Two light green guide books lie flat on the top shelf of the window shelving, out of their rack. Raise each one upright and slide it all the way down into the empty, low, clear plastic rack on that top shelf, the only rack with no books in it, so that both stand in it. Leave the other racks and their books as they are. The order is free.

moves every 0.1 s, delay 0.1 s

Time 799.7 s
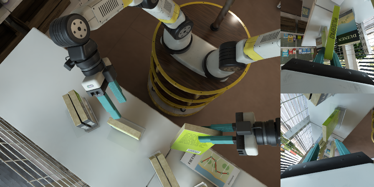C575 R480677283538571441512560579060e499672386 L541681263413550500482469407021e635667342

R488510535492490526500 L482497516500504499500
R486510535493490526500 L470498524501506499500
R486507535494490527500 L461498530502507499500
R488504535496490527500 L457496534502508498500
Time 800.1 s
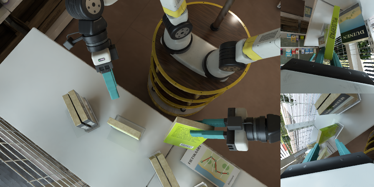C575 R475680297519573434476569569060e516664403 L533681269414551506476471407021e630666341

R488503535497490527500 L458494534502508499500
R488502535498490527500 L457493530501508500500
R489500535500490528500e538499507 L456496525499507501500
R489500534501491528500 L454506515498506502500
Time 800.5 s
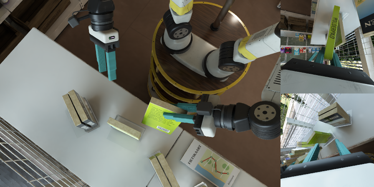C575 R468682312499571430440556557060e535661411 L513679282417552518464474410021e615663343

R490500534502491527500 L457516505498504503500
R489500535504491527500 L467517499498503503500
R490501534505491526500 L480512497498501503500
R493501528504493522500 L492505498
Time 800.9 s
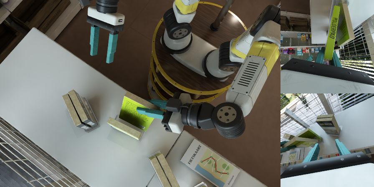C575 R462682327479568429415524547060e551662415 L494684285417550523458470414021e596662344

R495500520504496516500
R497500511503498508500
hold
hold
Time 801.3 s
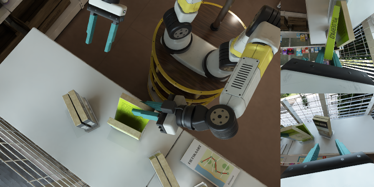C575 R459682335468564430409500541060e557663419 L492686284416550522459469414021e594662344

L502499501500501500500
hold
L501499501
hold
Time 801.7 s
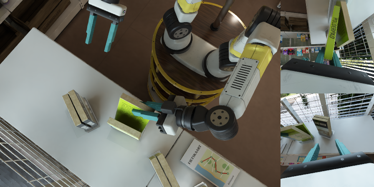C575 R459682335469565430409500541060e557663419 L492686284416550523458469415021e594663343

hold
R502499500 L502498501
L503498501
hold
L502499501
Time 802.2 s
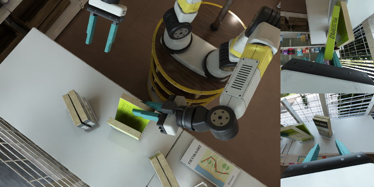C575 R459682335469565430409500541060e557663418 L492686284416550523458469415021e594663343

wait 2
L501500500
L500502500501500500500e491501501
L499503499501500499500
L499504499501500499500
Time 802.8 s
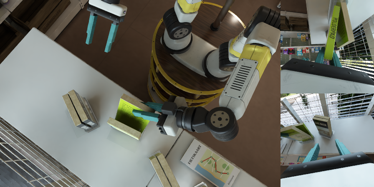C575 R460682335469565430409500541060e557663419 L492687283417550524458470414021e593663344

L500504498501500499500
L501503498501500499500
L501503498502499499500
L500503498501499498500
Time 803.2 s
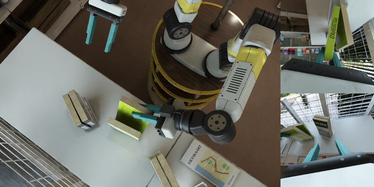C575 R459682335469565430409500541060e557663419 L492689282418551525457473414021e589663343

L499503499501500498500
L498503500501500498500
L498504500
L498504500500499498500
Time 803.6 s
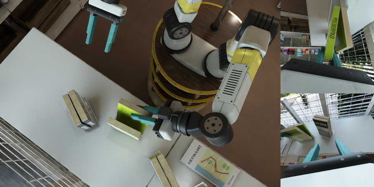C575 R459682335469565430409500541060e557663419 L491691281419554525457476413021e586664342

L499503500501499498500
L499503500501500498500
L498504500
L498504500501500499500
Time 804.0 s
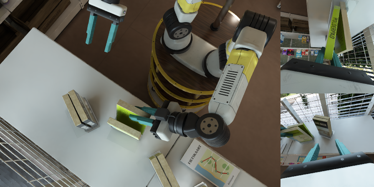C575 R459682335469565430409500541060e557663419 L490693281421556525457478412021e584665342

L499504500501499498500
L499503500501500498500
L499503500501500499500
L499504499502500499500
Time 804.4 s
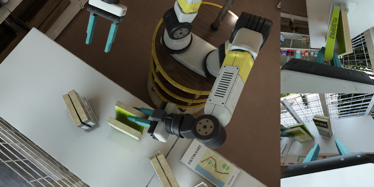C575 R459682335469565430409500541060e557663419 L488695280422557526457481412021e581665341

L500504499502500499500
L500504499
L501504500501500500500
L501504499502500499500
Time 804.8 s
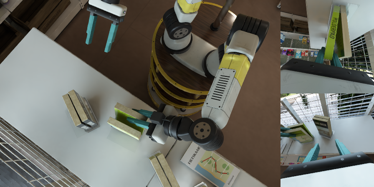C575 R459682335469565430409500541060e557663419 L488697279423558527457483412021e579666340

L500504499
L500504500
hold
hold
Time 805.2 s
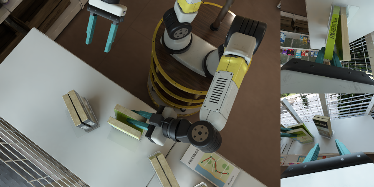C575 R459682335469565430409500541060e557663419 L487699279423558528456485411021e578667339

hold
L501500500500500500510
L501500500500500500506
L501500501
hold
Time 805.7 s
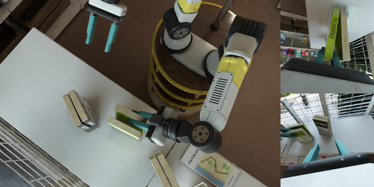C575 R459682335469565430409500541060e557663419 L487699279423558528456485411021e578667339

hold
hold
L501498501499500500503
L501493501495500502500
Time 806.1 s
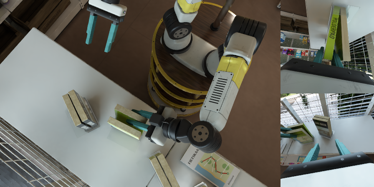C575 R459682335469565430409500541060e557663419 L487699279423558528456485411027e578667339

L502488502490500505500
L503485503488500506500
L503484503488500506500
L502484503488500507500e520494510
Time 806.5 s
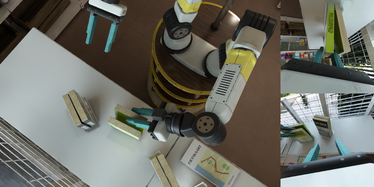C575 R460682335469565430409500541060e557663419 L488694279420556520458469415030e584664342

L501484502489500507515
L498489497491500505500
L496494491493499503505
L495497489496500502500
